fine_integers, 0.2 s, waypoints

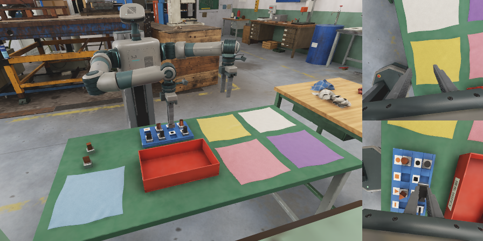R 645 -59 123, -1 0 -100, 97 -24 -1, 20. L 632 313 187, 0 0 -100, 97 -24 0, 63. Base. Camera 1463 -444 653, -76 41 -51, 49 87 -3
64512,-5855,12298,-24706,-19343,137,1992,63169,31250,18687,24746,19293,-35,6296,0,0,0

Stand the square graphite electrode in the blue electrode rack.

65299,-5104,8956,-24803,-19274,-7,29,63168,31215,18700,24752,19299,-28,6296,0,-1,1
